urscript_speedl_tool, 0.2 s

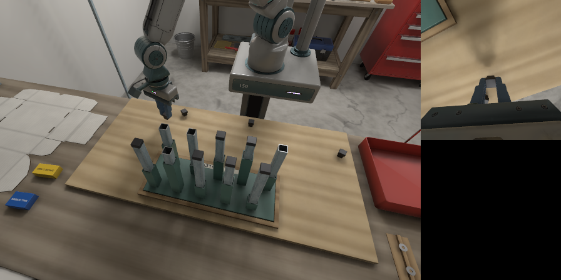R -163 489 525, 0 100 0, -85 0 53, 20. Base. Camera 559, -1 77 63, 100 1 0

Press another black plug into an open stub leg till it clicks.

speedl(in_tool([0.125, -0.128, -0.209, 0.00, 0.01, -0.30]), a=5)
rq_move(255)
set_base([0.000, 0.000, 0.00])
